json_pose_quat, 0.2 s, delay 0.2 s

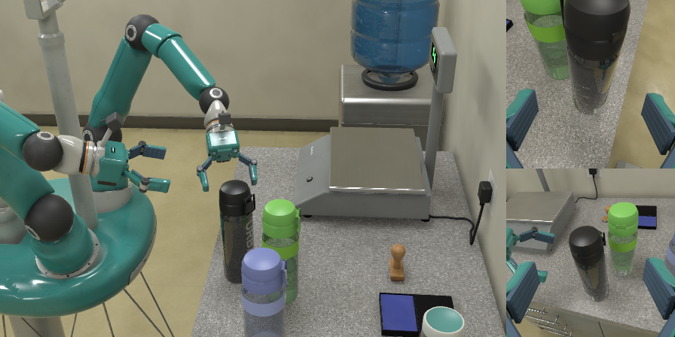R 382 -300 307, 90 30 -32, 28 -95 -11, 96. L 480 -161 183, 26 -83 -48, -95 -30 0, 96. Camera 698 -1375 963, -12 85 -51, 99 11 -4
{"right": {"position": [0.382, -0.300, 0.307], "rotation": [0.129, -0.807, -0.085, -0.570], "gripper": 0.096}, "left": {"position": [0.480, -0.161, 0.183], "rotation": [0.301, 0.697, -0.507, 0.409], "gripper": 0.096}}

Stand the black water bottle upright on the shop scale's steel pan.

{"left": {"position": [0.491, -0.196, 0.163]}}
